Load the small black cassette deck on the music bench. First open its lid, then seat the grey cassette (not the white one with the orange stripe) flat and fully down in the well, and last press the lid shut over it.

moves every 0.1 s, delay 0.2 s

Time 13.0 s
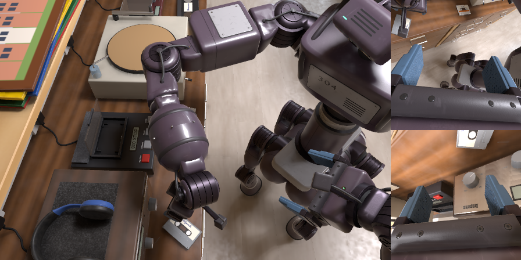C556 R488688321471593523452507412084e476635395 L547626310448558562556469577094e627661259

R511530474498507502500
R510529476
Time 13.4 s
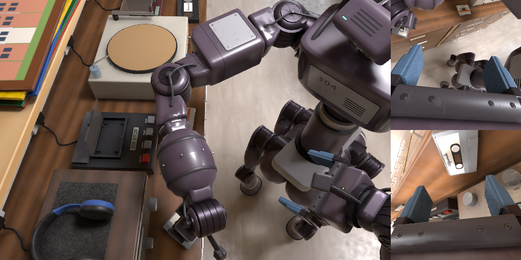C556 R492700310471593524436500423084e482642384 L547626310448558562556469577094e627661259

R502506495
hold
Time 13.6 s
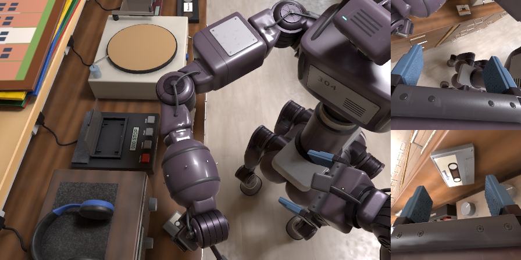C556 R494705307471593525436501423084e486646380 L547626310448558562556469577094e626661259

hold
hold
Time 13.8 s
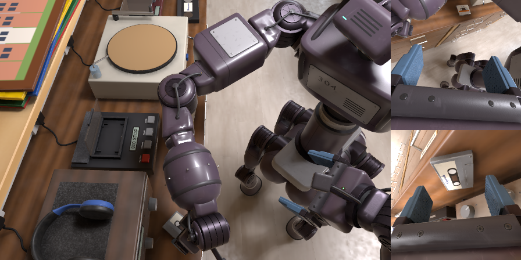C556 R494705306471593524436500423084e487647378 L547626310448558562556469577094e627661259

R497510502
R495518504500499500494
R496519504e499506503
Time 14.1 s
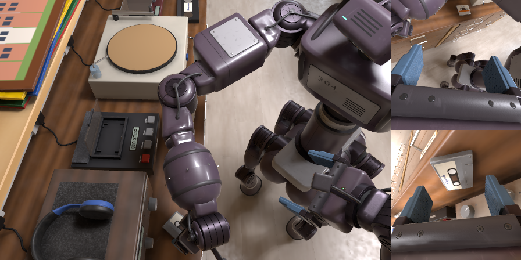C556 R494705306471593524436500423084e487647378 L547626309448558562556469577094e627661259

R498514502
R499511501
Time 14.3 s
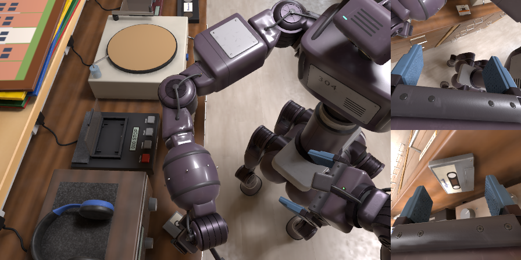C556 R493709307471593524437500423084e487649379 L547626310448558562556469577094e627661259

R500510501
R500506500
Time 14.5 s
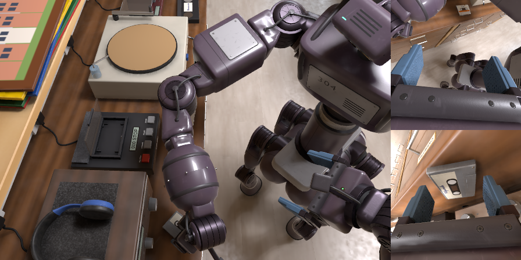C556 R492712308471593524437500422078e486650379 L547626309448558562556469577094e626661259

hold
hold
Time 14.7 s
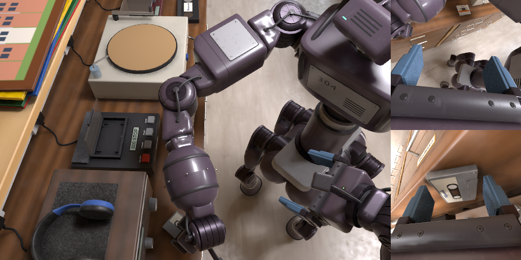C556 R492714308471593524437500422078e487651379 L547626310448558562556469577094e626661259

R500500500500500500460
R500500500500500500460
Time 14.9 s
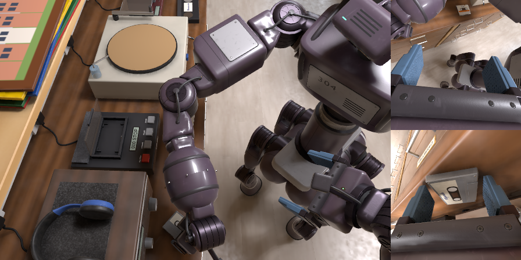C556 R492715308471593524437500422078e487651379 L547626310448558562556469577094e626661259

R500500500500500500460
hold
hold
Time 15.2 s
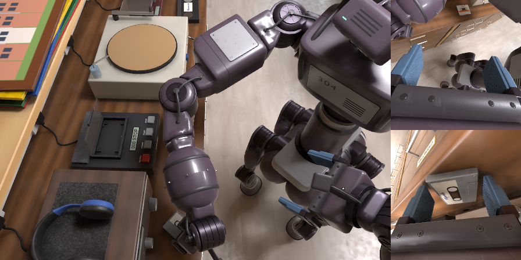C556 R492715308471593524437500422078e487651379 L547626310448558562556469577094e626661259

R500500500500500500460
R500500500500500500490
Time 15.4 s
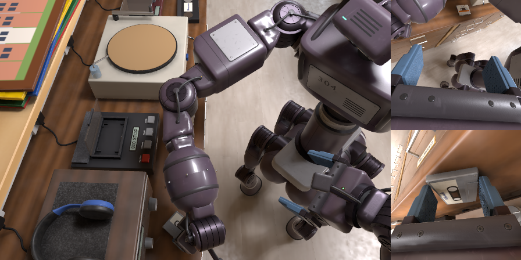C556 R492715308471593524437500422064e487651379 L547626310448558562556469577094e626661259

R500500500500500500490
R500500500500500500490
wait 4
R502488500
R504475500500499500500
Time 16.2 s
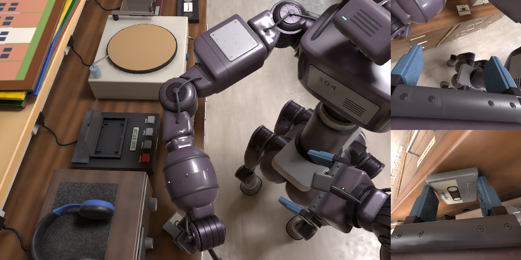C556 R492715308471593524437500422063e487651379 L547626310448558562556469577094e626661259

R506463499500495499500
R508459501501490497500e494476503
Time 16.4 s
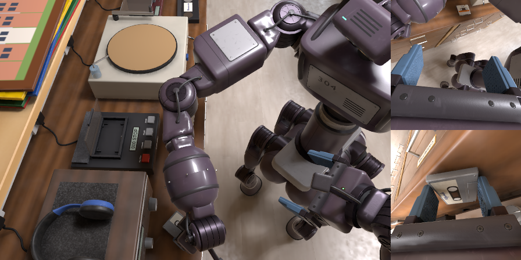C556 R493713308471593524437500422063e487651379 L547626309448558562556469577094e626662259

R507458506502484495500e490473509
R504460512502479494500
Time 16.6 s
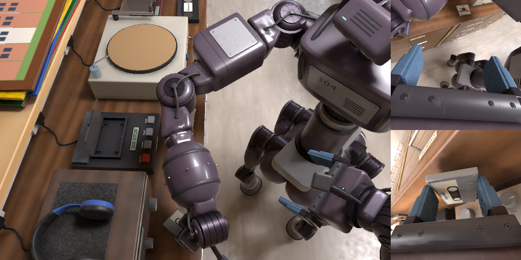C556 R494706308471593523440500420063e485647380 L547626310448558562556469577094e626661259

R499469523502476494500
R495479533503475495500
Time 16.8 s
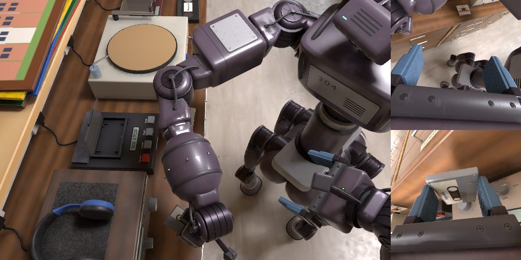C556 R495696309471594520449503414063e483641382 L547626309448558562556469577094e627661259

R492489539503475495500
R490496541502476495500
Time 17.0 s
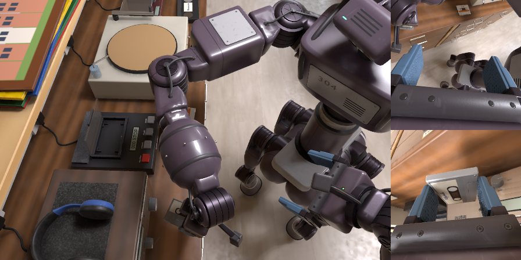C556 R495689313472595516466506406063e480636387 L547626309448558562556469577094e627661259

R489500543502476496500
R489500542502475497500e486490548
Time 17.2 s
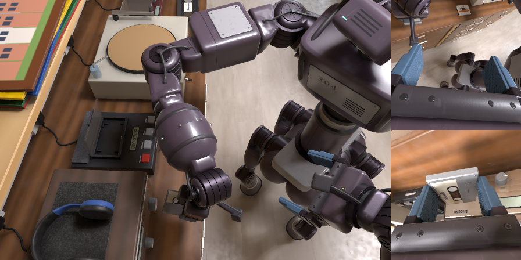C556 R494686321473595513484509402063e475634396 L547626310448558562556469577094e627661259

R490499542502475497500e489488548
R490499542502475497500e492489550
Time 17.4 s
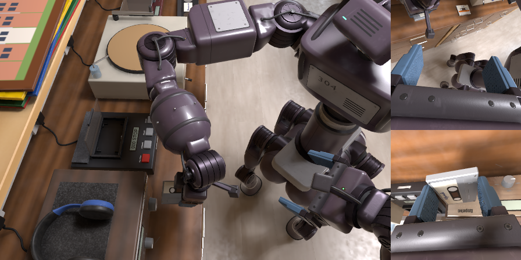C556 R491686330473596509502510401063e471633406 L547626309448558562556469577094e627662259

R489500542502475497500e496490551
R489499541501476498500
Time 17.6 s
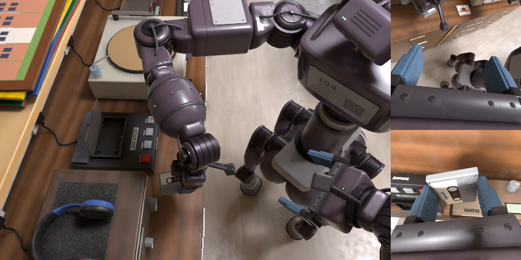C556 R489686339474596506521511403063e469631417 L547626310448558562556469577094e626662259

R490499541501476499500
R489500541501475499500
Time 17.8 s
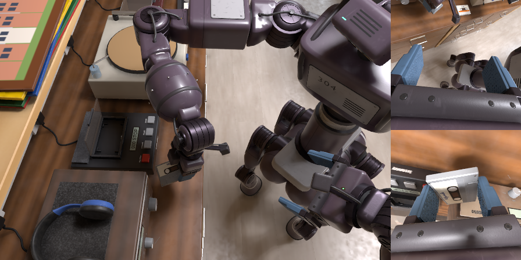C556 R487686348475597502540512409063e468628428 L547626310448558562556469577094e627661259

R487500541501475500500
R485500540501475500500
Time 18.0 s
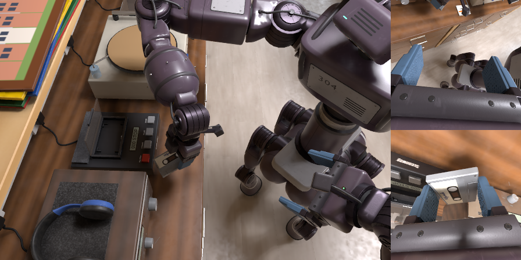C556 R485686357476597498555512418063e468626439 L547626310448558562556469577094e627661259

R480500537501475501500
R476502533501476501500
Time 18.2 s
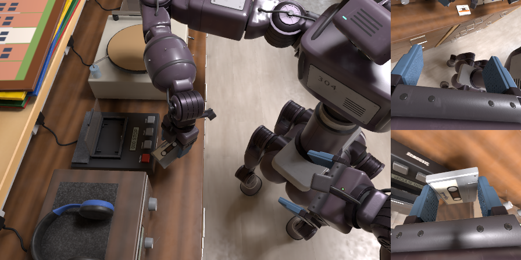C556 R482686366477597494570512430063e470623451 L547626309448558562556468577094e627661259

R473503526501478501500
R472503519501480502500
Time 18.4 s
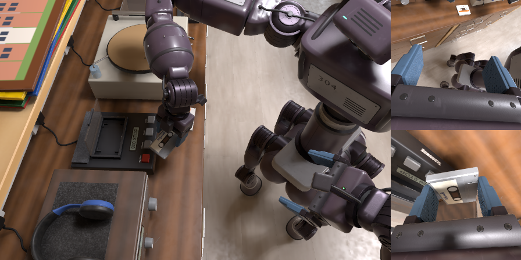C556 R478686374478597491582513444063e473620462 L547626310448558562556469577094e627661259

R471503514500481503500
R470504511500481502500
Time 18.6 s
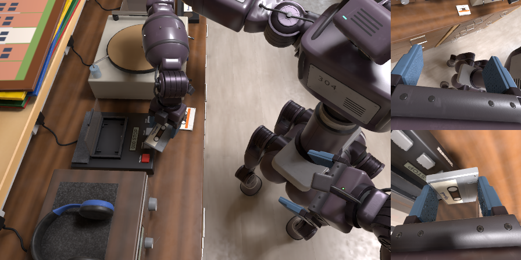C556 R472687380480597488590514459063e476618469 L547626310448558562556469577094e627661259

R469504508500482502500
R468504505500482503500
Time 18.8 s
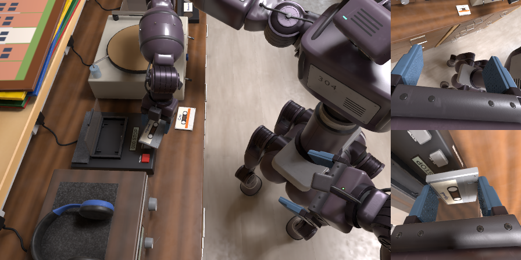C556 R466687383480597485595515472063e478616473 L547626310448558562556469577094e627661259

R468505503500486503500
R468505501500491502500e497501494
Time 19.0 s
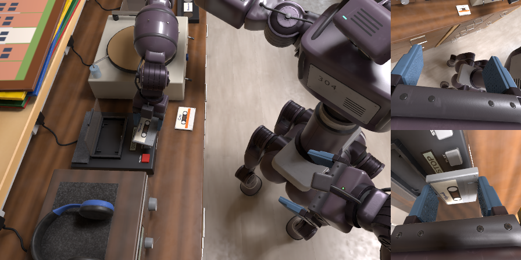C556 R459688385481597482598516485063e479616475 L547626310448558562556469577094e627661259

R468505500
R467504500
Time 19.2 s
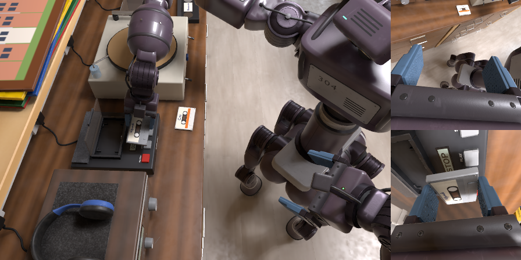C556 R452689386481596480598518497063e479616475 L547626310448558562556469577094e627661259

R467505502500500500500
R469504502
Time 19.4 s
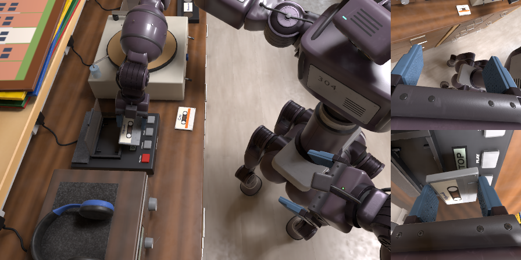C556 R445691386482596480598519500063e478617473 L547626310448558562556469577094e627661259

R475504501
R482503500
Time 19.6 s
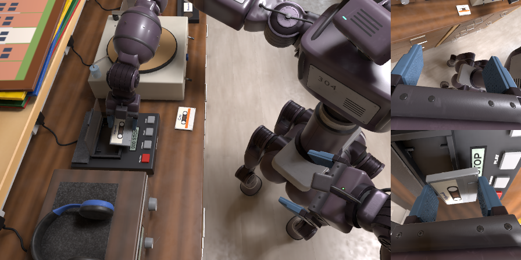C556 R438692386482596480598519500063e477618472 L547626310448558562556469577094e627661259

R490501500
hold
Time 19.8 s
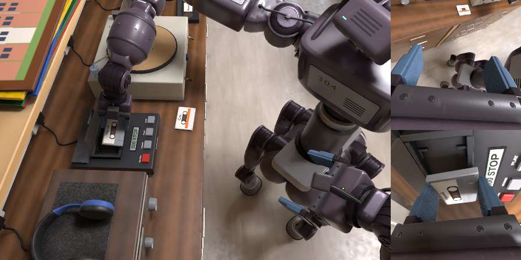C556 R432693386482596480598518500063e476620470 L547626310448558562556469577094e627661259

hold
hold
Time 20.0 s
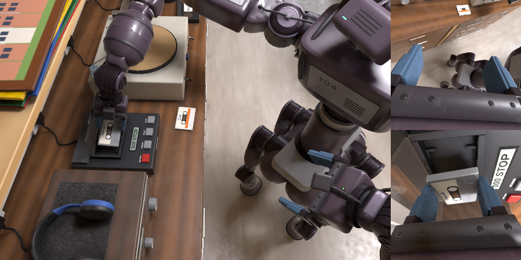C556 R430693386482596480598519500063e475620469 L547626310448558562556469577094e627661259

hold
R498505500
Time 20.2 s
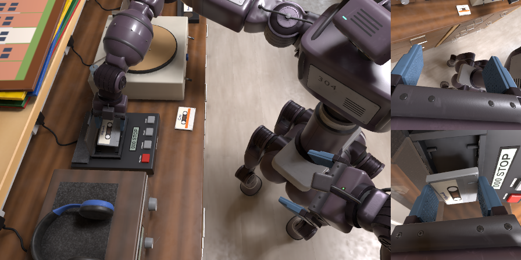C556 R430693386482596480598519500063e475620469 L547626310448558562556469577094e627661259

R497509499499499500500
R497510499
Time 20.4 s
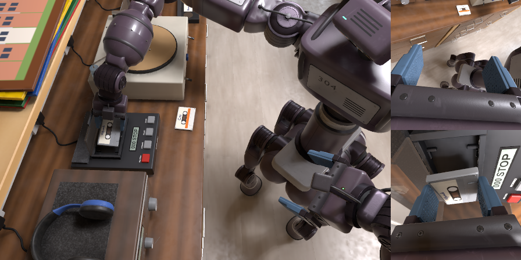C556 R430693386482596480598519500063e475620469 L547626310448558562556469577094e627661259

R498507499
R500506499
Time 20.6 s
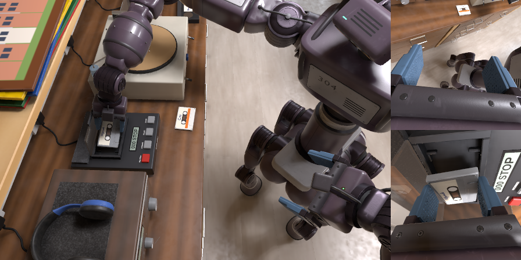C556 R429695386482596479598519501063e475621469 L547626310448558562556469577094e627661259

R500507500
hold
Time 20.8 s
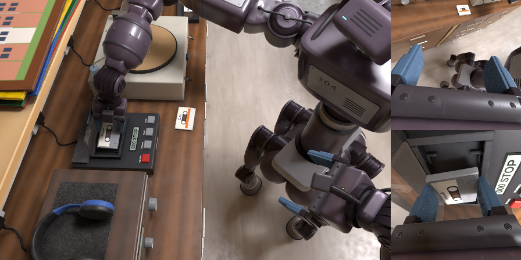C556 R429697386482596479598519501063e475622468 L547626310448558562556469577094e627661259

hold
hold
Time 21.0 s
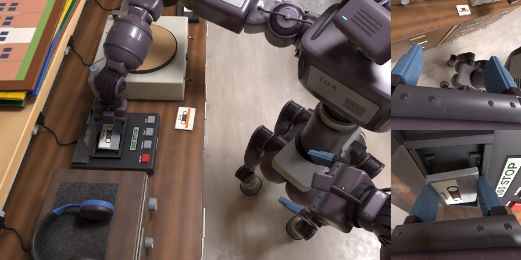C556 R429698386482596479598519501063e475623468 L547626310448558562556469577094e627661259

hold
hold
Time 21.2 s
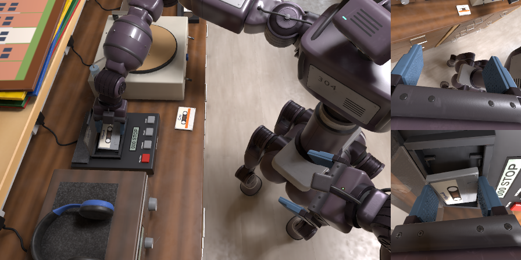C556 R429698386482596479598519501063e475623468 L547626310448558562556469577094e627661259

R500500500500500500510
R500500500500500500504
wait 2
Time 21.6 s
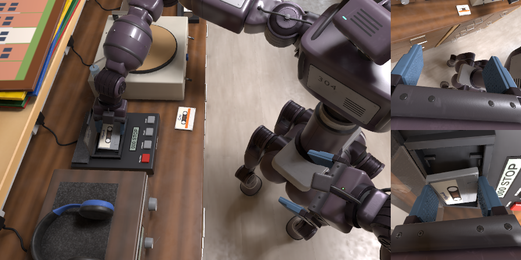C556 R429698386482596479598519501063e475623468 L547626310448558562556469577094e627661259

hold
hold
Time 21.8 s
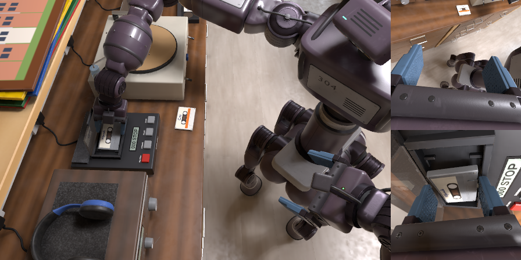C556 R429698386482596479598519501067e475623468 L547626310448558562556469577094e627661259

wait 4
R503491500500500500460
R506481499501500501460
